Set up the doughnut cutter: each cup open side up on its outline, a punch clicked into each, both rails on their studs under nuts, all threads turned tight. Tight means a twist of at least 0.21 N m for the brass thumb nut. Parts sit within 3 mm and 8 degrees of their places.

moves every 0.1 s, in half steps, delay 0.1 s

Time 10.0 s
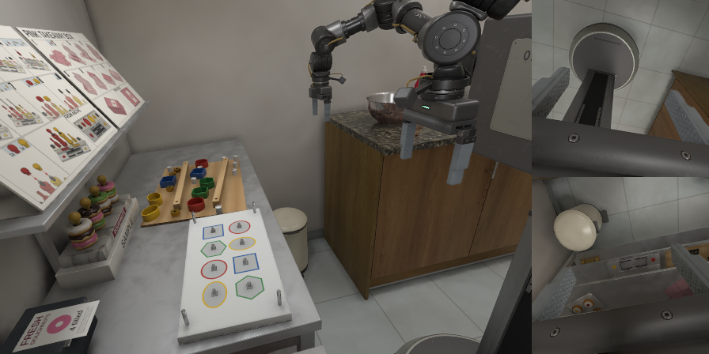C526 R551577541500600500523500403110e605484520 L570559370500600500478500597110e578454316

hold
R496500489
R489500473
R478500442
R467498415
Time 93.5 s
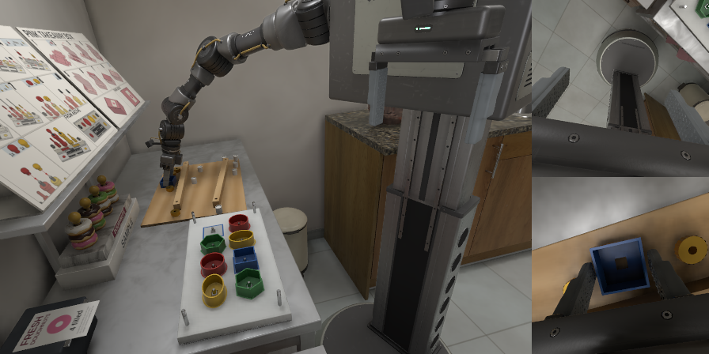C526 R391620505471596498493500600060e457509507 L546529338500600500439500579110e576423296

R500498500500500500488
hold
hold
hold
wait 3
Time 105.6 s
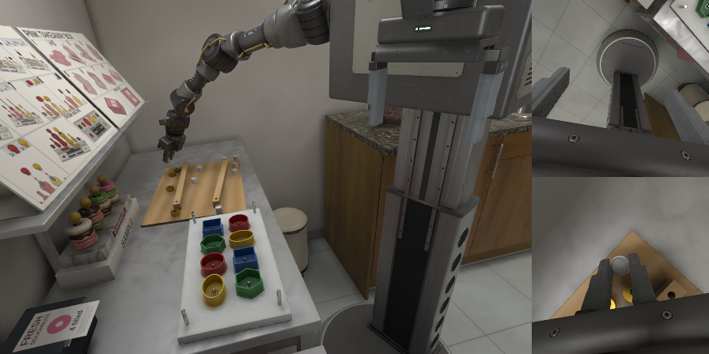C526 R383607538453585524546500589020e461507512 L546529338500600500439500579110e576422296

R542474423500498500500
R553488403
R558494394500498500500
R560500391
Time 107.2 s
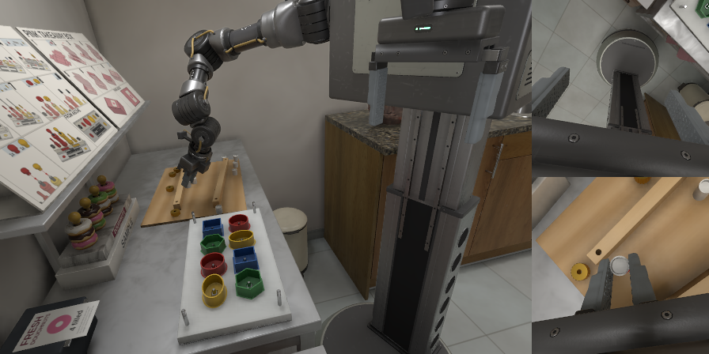C526 R426602461451585521540500592020e451504497 L546529338500600500439500579110e576422296

R560502391501498498500e449500327
R560500391e460484305
R560500391500500500500e479478295
R560498391500500500500e501474294
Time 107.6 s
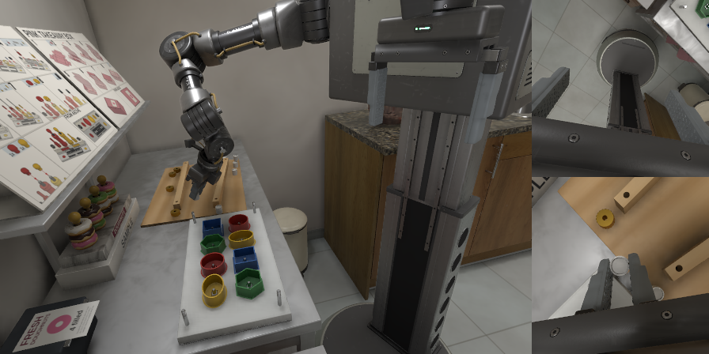C526 R438603440451585520539500592020e442505466 L546529338500600500439500579110e576422297

R562498392500498500500e520474302
R560498394e538478318
R562500392e551486337
R561500390500498500500e562486348
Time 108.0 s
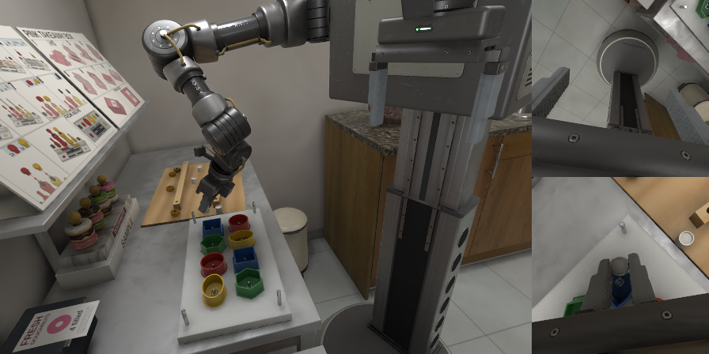C526 R449602420451585520538500593020e445501428 L546529338500600500439500579110e576422297

R562500392e568488366
R559500393e568494388
R560500391500498497500e568494403
R562500392e580488402
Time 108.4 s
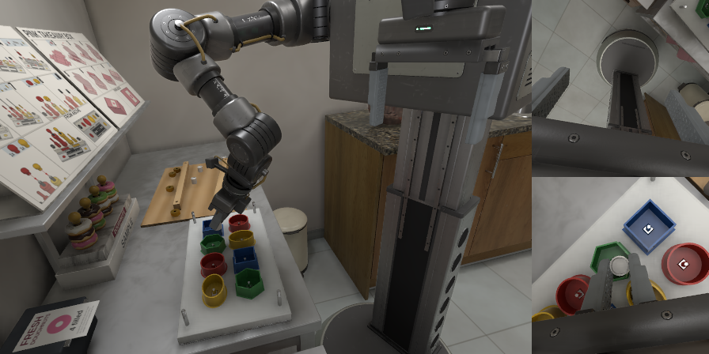C526 R461602399450585520537500593020e457498402 L546529338500600500439500579110e576422297

R560500394500496500500e580490411
R560502391e578500422
R560504394e575510435
R553512406498498499500
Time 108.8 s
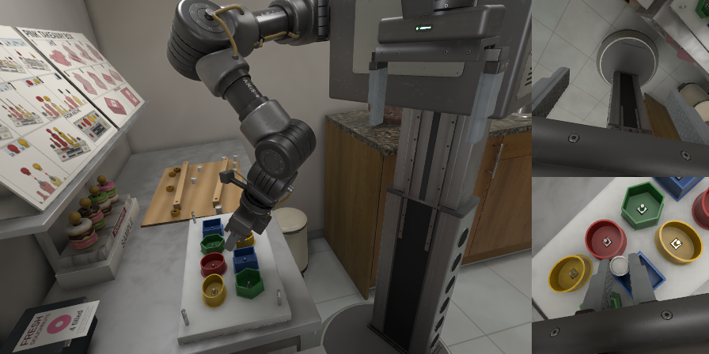C526 R472603378450585519535500594020e472497385 L546529338500600500439500579110e576422297

R544520422
R527528449e539538478
R513528475500498500500e519536493
R502520491
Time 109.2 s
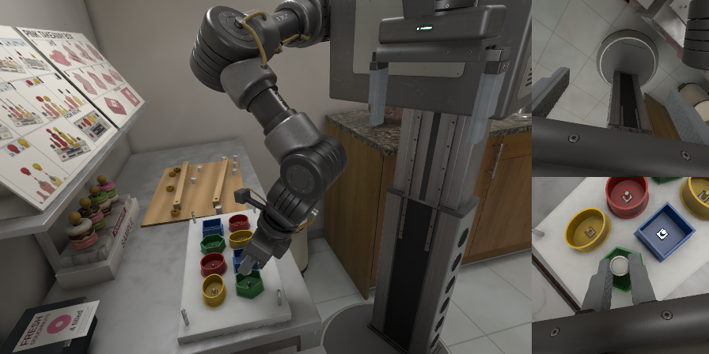C526 R480607365450585519535500594020e483502376 L546529338500600500439500579110e576422296

hold
R500500500
hold
hold
hold
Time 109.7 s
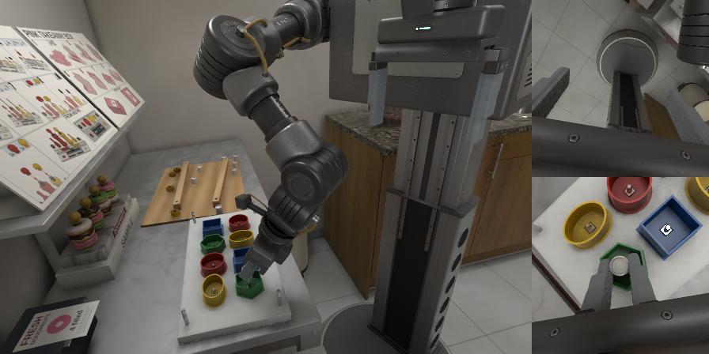C526 R480609364450585518534500594020e484505376 L546529338500600500439500579110e576422296

hold
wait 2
R502512501
R502524501
R502530501
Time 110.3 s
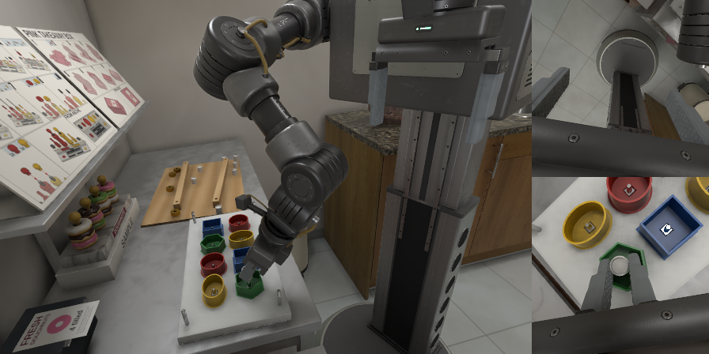C526 R480610364450585518534500594020e484505377 L546529338500600500439500579110e576422296

R500528500
R500524500
R502524501
R502522501
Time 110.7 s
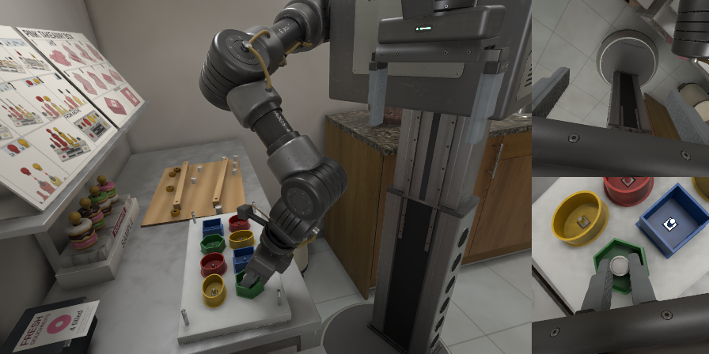C526 R480615364450585518534500594020e485510377 L546529338500600500439500579110e576423296

R502522501
R502524501e499524507
hold
hold
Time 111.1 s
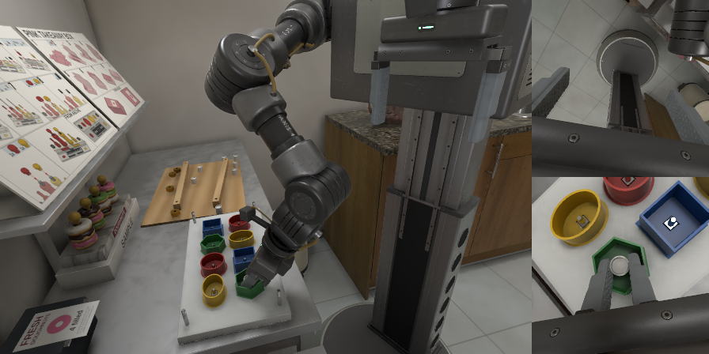C526 R480616364448584518534500594020e487512377 L546529338500600500439500579110e576422296

hold
hold
R502510501
R502500501
R502498501
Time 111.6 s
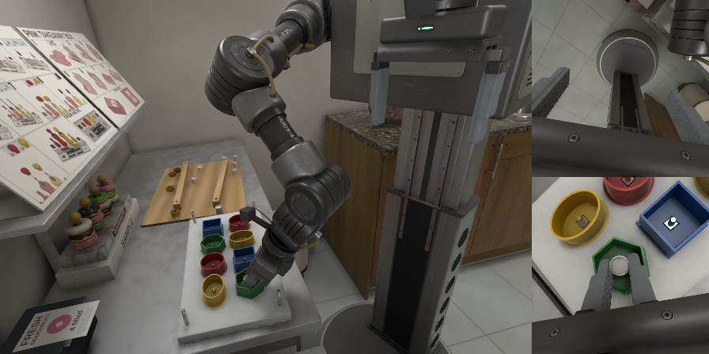C526 R480616364448584518534500594020e486512377 L546529338500600500439500579110e576423296

hold
hold
R500498500500500500500
hold
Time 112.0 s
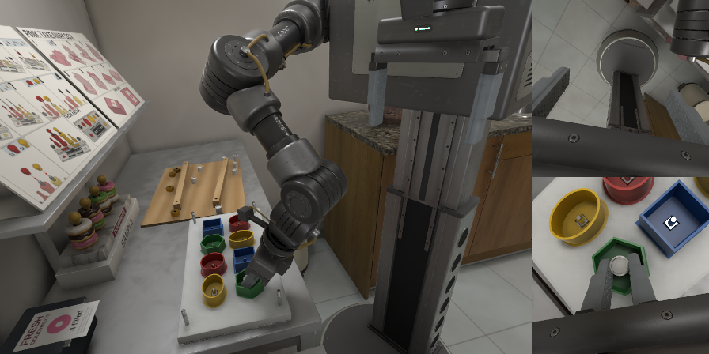C526 R480616364450585518534500594020e485512377 L546529338500600500439500579110e576422296

R500500500
hold
hold
hold
R500500500500500500510
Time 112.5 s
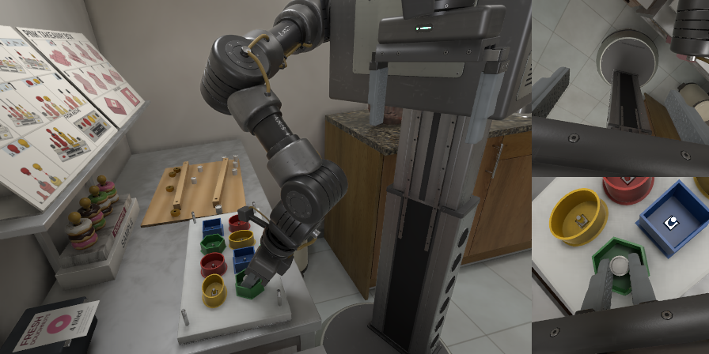C526 R480616364450585518534500594020e485512377 L546529338500600500439500579110e576422296

R500500500500500500504
hold
hold
R502496501
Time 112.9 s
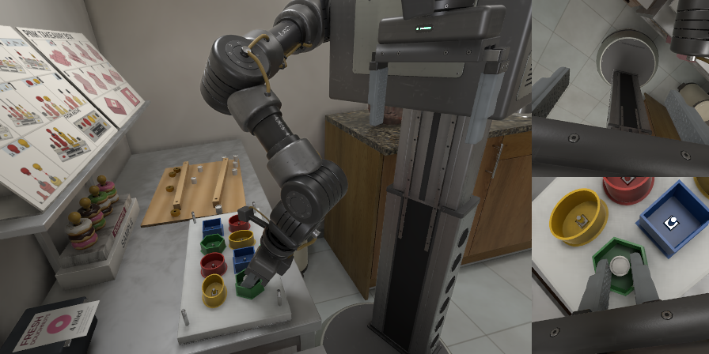C526 R480616364450585518534500594024e485512377 L546529338500600500439500579110e576422296

R502484501
R500470500
R500456500
R497452510498502499500
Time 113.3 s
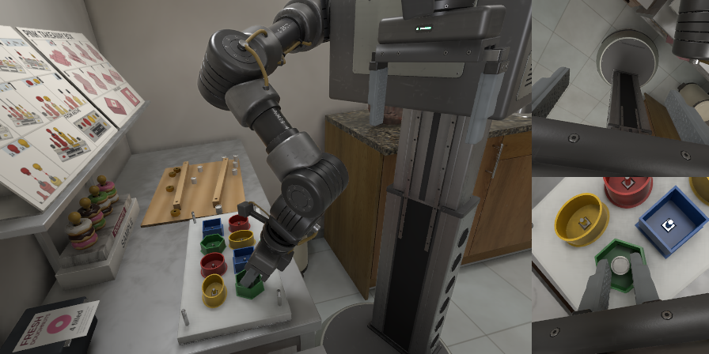C526 R480612364450585518534500594024e485510377 L546529338500600500439500579110e576422296

R489458535498506493500
R476474566496510489510e433456543
R467490595493516484500e411464569
R461500611493518481500e400474591
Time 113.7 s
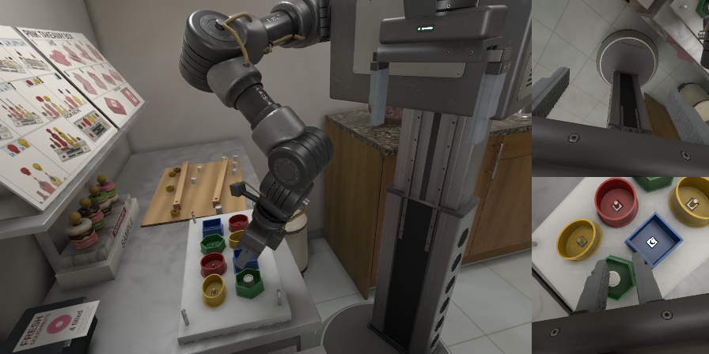C526 R478605372455587518538500593034e477502381 L546529338500600500439500579110e576422296

R459502620491520479500e394484614
R461502618490520478500e399484629
R462502620490520478500e400490653
R462502617488520480500e409506680
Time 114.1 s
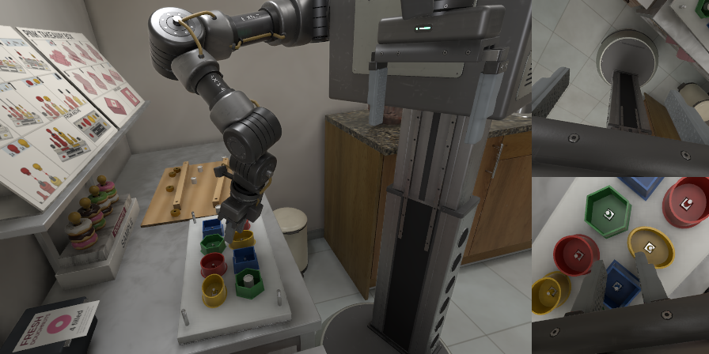C526 R470605394470594517550500587034e457498401 L546529338500600500439500579110e576422296

R462502617487520481500e424520705
R461502618487520481500e446526723
R458502621487520481500e470520731
R458500619486518483500
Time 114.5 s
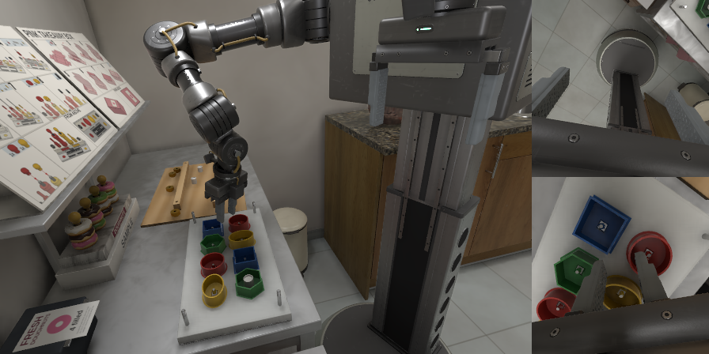C526 R463606417484598512560500580034e442500439 L546529338500600500439500579110e576423296

R458502619486520483500
R463506610484518484500
R468520594488516487500
R475530573489512491500
